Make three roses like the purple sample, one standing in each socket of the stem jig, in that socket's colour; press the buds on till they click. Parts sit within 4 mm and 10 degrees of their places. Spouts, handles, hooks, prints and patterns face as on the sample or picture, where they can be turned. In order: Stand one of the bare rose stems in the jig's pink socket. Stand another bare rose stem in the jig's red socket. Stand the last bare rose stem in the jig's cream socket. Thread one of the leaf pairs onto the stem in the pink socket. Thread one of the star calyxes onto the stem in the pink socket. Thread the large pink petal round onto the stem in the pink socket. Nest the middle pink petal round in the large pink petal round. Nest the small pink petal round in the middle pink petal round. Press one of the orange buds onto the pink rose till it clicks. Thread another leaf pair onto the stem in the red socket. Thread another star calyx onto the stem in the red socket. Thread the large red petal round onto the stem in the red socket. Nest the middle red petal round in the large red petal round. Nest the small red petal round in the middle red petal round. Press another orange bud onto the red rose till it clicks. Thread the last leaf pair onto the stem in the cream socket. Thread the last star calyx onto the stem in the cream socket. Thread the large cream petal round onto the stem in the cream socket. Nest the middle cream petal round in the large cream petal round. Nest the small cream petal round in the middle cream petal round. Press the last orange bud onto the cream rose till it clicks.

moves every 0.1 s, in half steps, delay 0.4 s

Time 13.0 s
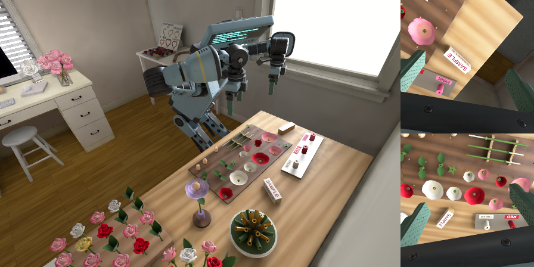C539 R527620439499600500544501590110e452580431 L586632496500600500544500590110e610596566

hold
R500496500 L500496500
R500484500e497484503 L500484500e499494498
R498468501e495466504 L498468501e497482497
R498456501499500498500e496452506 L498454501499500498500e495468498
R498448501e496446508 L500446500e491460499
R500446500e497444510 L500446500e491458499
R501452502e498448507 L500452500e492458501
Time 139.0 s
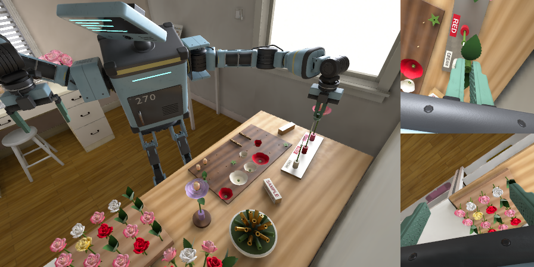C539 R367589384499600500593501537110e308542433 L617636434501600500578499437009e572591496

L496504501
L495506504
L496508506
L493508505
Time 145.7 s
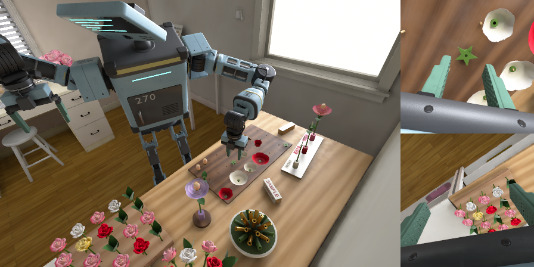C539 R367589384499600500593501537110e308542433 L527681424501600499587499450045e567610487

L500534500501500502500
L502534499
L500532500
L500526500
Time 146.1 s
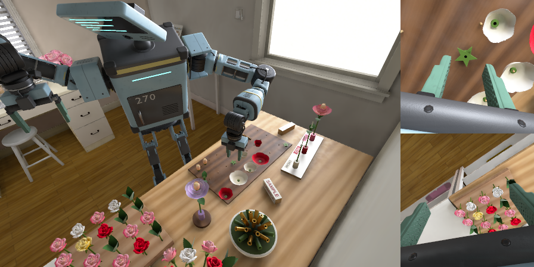C539 R367589384499600500593501537110e308542433 L526684424501600500586499450045e567611487

L500514500
hold
hold
L500500500500500500497
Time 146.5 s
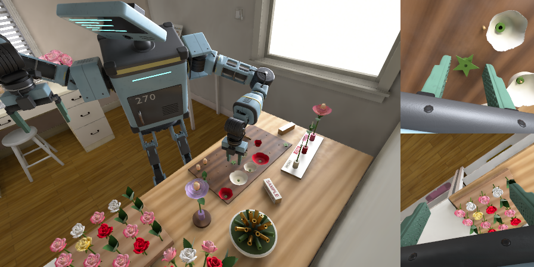C539 R367589384499600500593501537110e308542433 L527690424501600500587499450045e566614486

hold
hold
L500500500500500500497
hold
L500500500500500500497
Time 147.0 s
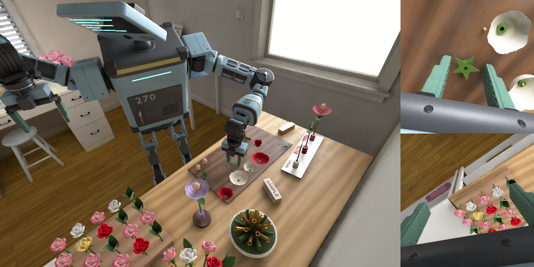C539 R367589384499600500593501537110e308542433 L527691424501600500587499450042e566615486

hold
L500500500500500500497
hold
L500500500500500500497
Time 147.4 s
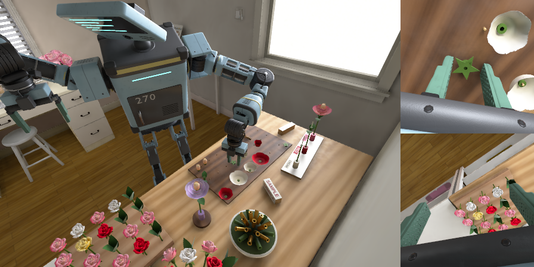C539 R367589384499600500593501537110e308542433 L527691424501600500587499450036e566615486

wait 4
L500482500
L503464501500496500500
L513454502500482500500
L525452504500468500500
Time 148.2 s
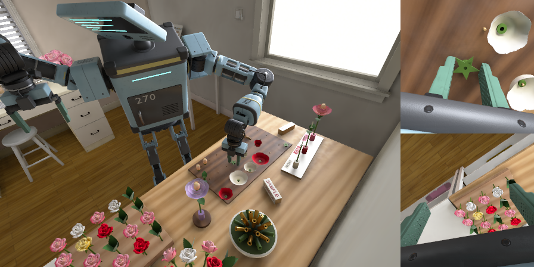C539 R367589384499600500593501537110e308542433 L527691424501600500587499450034e566615486

L538452505500464500500
L547454507500464500500e514468527
L553456506500464500500
L555458506500462500500
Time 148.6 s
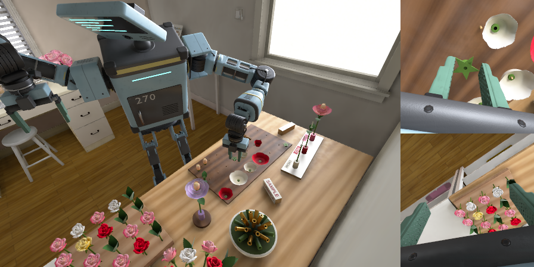C539 R367589384499600500593501537110e308542433 L529682424501600500592499461034e567611489

L558460507500462500500
L560460508500464500500
L565458509500464500500
L565460509500464500500
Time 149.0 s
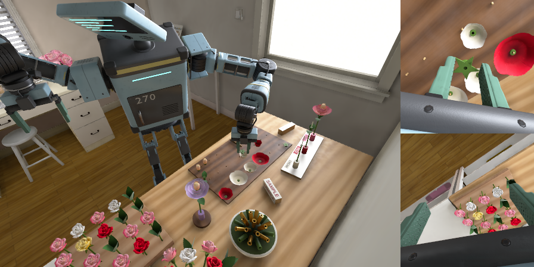C539 R367589384499600500593501537110e308542433 L540672426501600499599499488034e570605495

L565462509500464500500
L567462508500464500500
L567462508502464499500
L565464509502464499500
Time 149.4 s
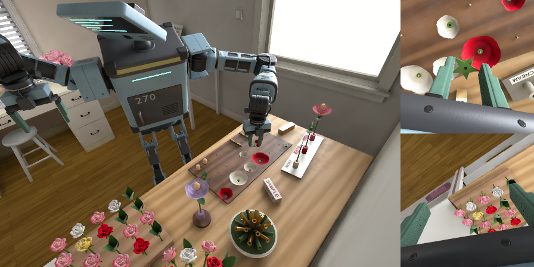C539 R367589384499600500593501537110e308542433 L554663428501600499599500516034e572600502

L567466510500464500500
L569466509500464500500
L567466508500464500500
L565468509500462500500
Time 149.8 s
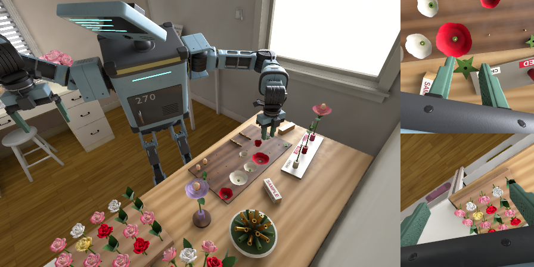C539 R367589384499600500593501537110e308542433 L568655430501600500591499542034e572597506

L567468508500462500500e502484499
L567470508499464498500
L565472509499464498500
L562474507500464500500
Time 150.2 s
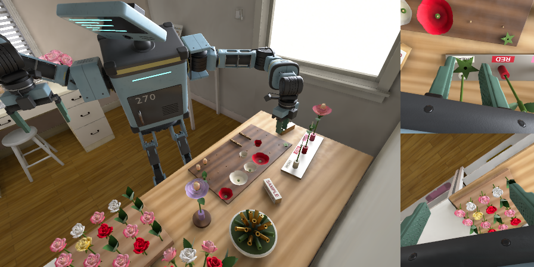C539 R367589384499600500593501537110e308542433 L585647432500600500573500569034e572595508

L560476508500464500500
L560478508502464499500
L558482507502464499500
L553486506499464498500
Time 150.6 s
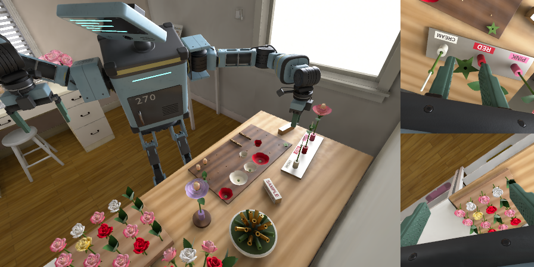C539 R367589384499600500593501537110e308542433 L597641434500600499554500584034e573592506

L547490507499464498500
L540496505500464500500
L529508503500470500500
L515518501499478498500
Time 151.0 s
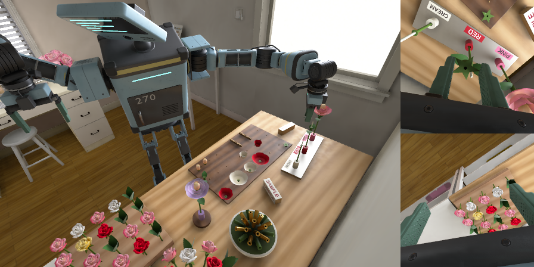C539 R367589384499600500593501537110e308542433 L611637436500600500525500597034e573592502

L506514500499488498500
hold
hold
L498500501
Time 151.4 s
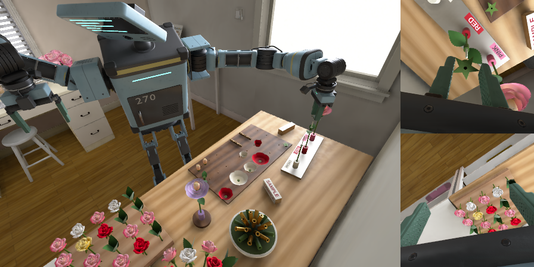C539 R367589384499600500593501537110e308542433 L616638436500600500507500600034e572592499

L496504501
L494508500
L494510500
L496510499
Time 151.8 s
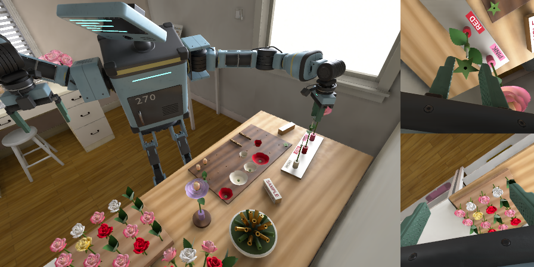C539 R367589384499600500593501537110e308542433 L616639436501600499505500600034e572592499

L497510499
L498510501
L500512500
L502512499
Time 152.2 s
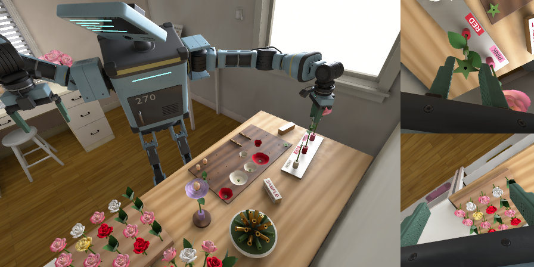C539 R367589384499600500593501537110e308542433 L615641436501600500505500600034e572593500

L502510499
L500510500
L500512500
L500512500
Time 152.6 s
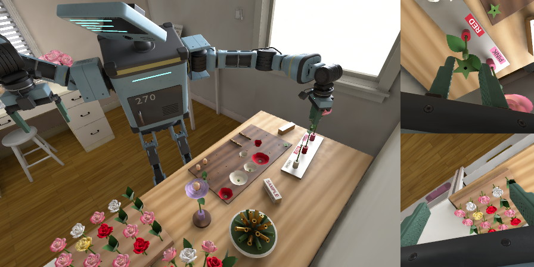C539 R367589384499600500593501537110e308542433 L615643436501600500505500600034e572594500

L502512499
L501510497
L499510498
L500510500
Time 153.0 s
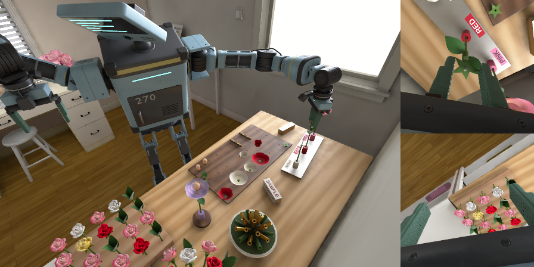C539 R367589384499600500593501537110e308542433 L615646436501600499505500600034e572595501

L502512499
L502510499
L500506500
hold
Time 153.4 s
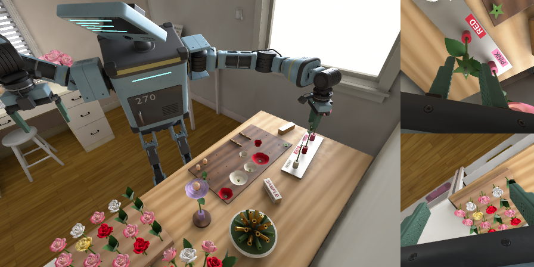C539 R367589384499600500593501537110e308542433 L615648436501600500505500600034e572595500

hold
L500500500503500501510
hold
L500500500500500500500
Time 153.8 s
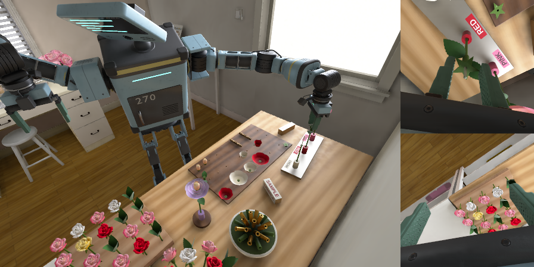C539 R367589384499600500593501537110e308542433 L615649436501600499505500600034e572596500

hold
hold
hold
hold
L497482499
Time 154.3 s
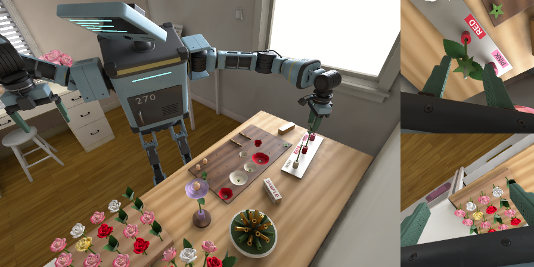C539 R367589384499600500593501537110e308542433 L615649436500600500505500600044e572596500

L489462498500502500500e502482506
L461450491500506500500e502478516
L429452487500508500500
L409466484500508500500
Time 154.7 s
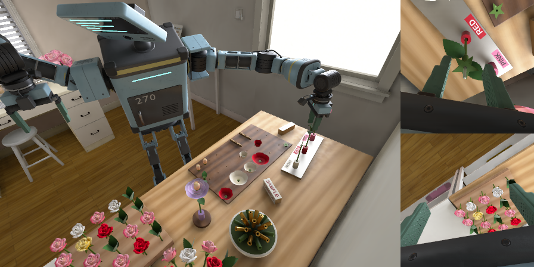C539 R367589384499600501593501537110e308542433 L615648436500600500505500600044e572596500

L402486480500508500540
L397506479500508500540
L397520479501508502540
L402536480501508502532
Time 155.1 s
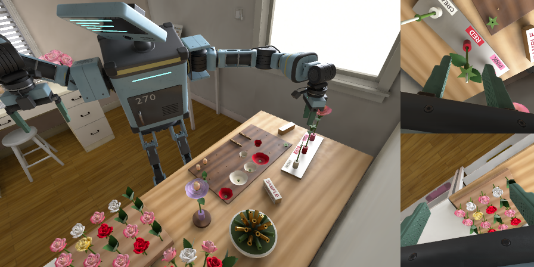C539 R367589384499600500593501537110e308542433 L602639433501600500510500599044e573592504

L406550481501506502500
L416564484501506502500e498514488
L427576486500506500500
L443586489500506500500
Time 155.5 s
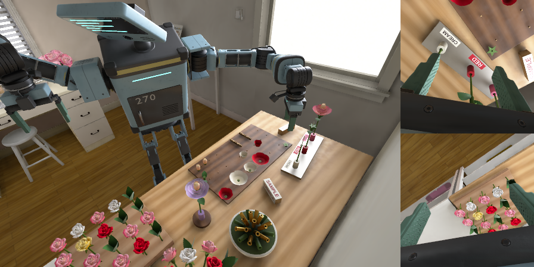C539 R367589384499600500593501537110e308542433 L580642429501600500516500599088e573594505

L454596491
L468596494498504501500
L480592497
L491572499
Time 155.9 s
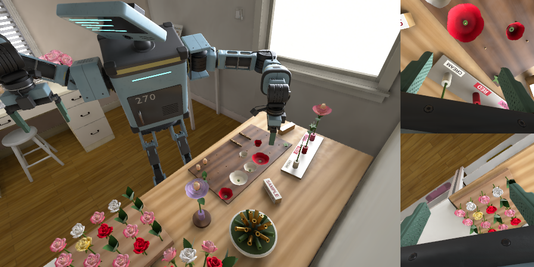C539 R367589384499600501593501537110e308542433 L564659426501600501520499598091e572599501

L497548499
L500524500
L500508500
hold
